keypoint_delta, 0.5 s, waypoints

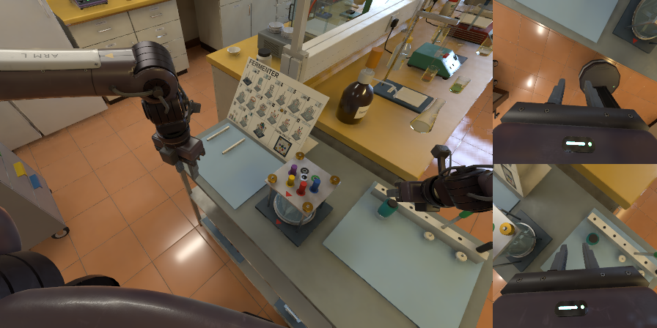R 415 537 330, 0 87 50, 100 0 0, 29. L -156 478 363, 0 100 0, 88 0 -47, 37. Base. Camera 750, 0 78 63, 100 0 0

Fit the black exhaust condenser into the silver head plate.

R680538427520493521527493502 L500500500 B500500500
